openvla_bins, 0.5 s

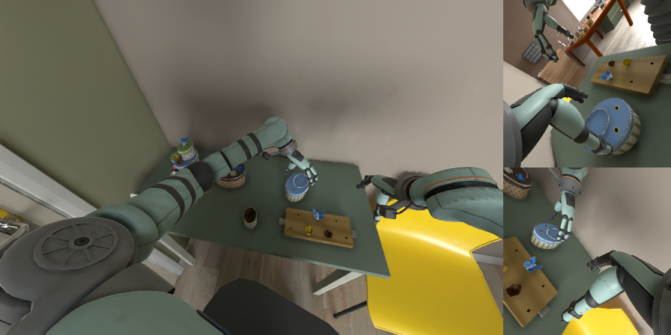R 313 89 450, 6 67 74, 2 -74 67, 81, tips 13 -11 103, 18 88 105, 3 89 106. L 178 39 622, 14 71 69, -83 -30 48, 81, tips 13 10 103, 20 -89 104, 5 -89 105. Base. Head 27 42. Camera 581, -5 -67 -74

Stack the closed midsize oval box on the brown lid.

128 128 128 128 128 128 255 128 128 128 128 128 128 128 128 128 129 136 137 130 129 127 255 128 128 128 128 128 128 128 128 128 128 128 128 128 128
